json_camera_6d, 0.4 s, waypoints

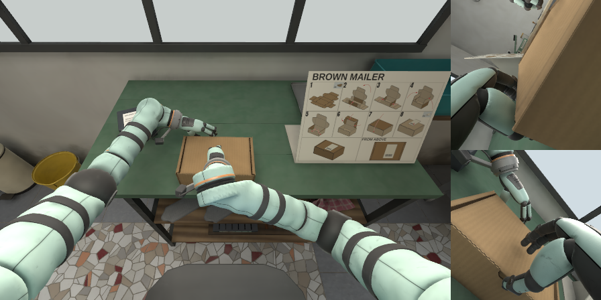R -28 47 555, 0 39 92, 0 -92 39, 48, tips 13 8 105, 18 70 105, 3 68 105. L -65 -45 695, 45 41 79, -89 13 44, 37, tips 13 -15 105, 18 -64 105, 3 -64 105. Base. Head 0 47. Camera 1407, 0 -62 -79
{"right": {"position": [-0.028, 0.047, 0.555], "rotation": [-1.000, 0.000, 0.005, 0.002, -0.919, 0.393], "gripper": 0.048, "thumb": [0.013, 0.008, 0.105], "index": [0.018, 0.070, 0.105], "middle": [0.003, 0.068, 0.105]}, "left": {"position": [-0.065, -0.045, 0.695], "rotation": [-0.078, 0.901, -0.427, -0.888, 0.132, 0.441], "gripper": 0.037, "thumb": [0.013, -0.015, 0.105], "index": [0.018, -0.064, 0.105], "middle": [0.003, -0.064, 0.105]}, "base": [0.000, 0.000, 0.000], "head": [0.002, 0.822]}

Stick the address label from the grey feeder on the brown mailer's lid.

{"right": {"position": [0.016, 0.015, 0.534], "rotation": [-0.972, 0.185, -0.142, -0.227, -0.892, 0.392], "gripper": 0.050, "thumb": [0.012, 0.008, 0.105], "index": [0.018, 0.070, 0.106], "middle": [0.003, 0.071, 0.105]}, "left": {"position": [-0.064, -0.045, 0.695], "rotation": [-0.070, 0.902, -0.426, -0.889, 0.137, 0.436], "gripper": 0.037, "thumb": [0.013, -0.015, 0.104], "index": [0.018, -0.064, 0.105], "middle": [0.003, -0.064, 0.105]}, "base": [0.000, 0.001, 0.000], "head": [0.000, 0.821]}
